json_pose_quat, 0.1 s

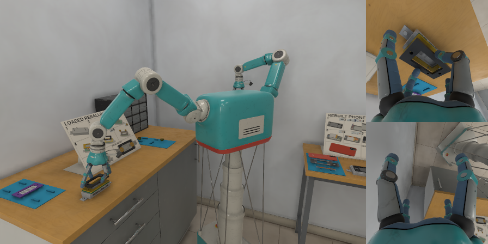R 318 -344 263, 0 0 -100, 0 100 0, 126, tips 0 -73 123, 72 0 123, 0 72 123, -72 0 123. L 32 772 58, 5 12 -99, -84 -53 -11, 46, tips 0 29 122, 76 0 122, 0 -31 123, -76 0 122. Base. Camera -908 914 536, 82 -51 -26, -53 -85 -2
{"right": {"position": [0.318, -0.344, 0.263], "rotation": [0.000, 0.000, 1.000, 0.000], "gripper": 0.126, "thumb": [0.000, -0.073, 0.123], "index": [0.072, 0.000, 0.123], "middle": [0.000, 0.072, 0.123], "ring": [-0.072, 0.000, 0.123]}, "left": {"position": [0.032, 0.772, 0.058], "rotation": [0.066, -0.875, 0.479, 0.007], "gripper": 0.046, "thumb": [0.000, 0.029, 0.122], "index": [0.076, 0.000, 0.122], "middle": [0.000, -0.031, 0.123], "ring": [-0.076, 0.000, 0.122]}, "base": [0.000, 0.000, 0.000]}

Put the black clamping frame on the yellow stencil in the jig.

{"left": {"position": [0.032, 0.773, 0.055], "gripper": 0.031, "thumb": [0.000, 0.014, 0.117], "index": [0.075, 0.000, 0.122], "middle": [0.000, -0.008, 0.114]}}
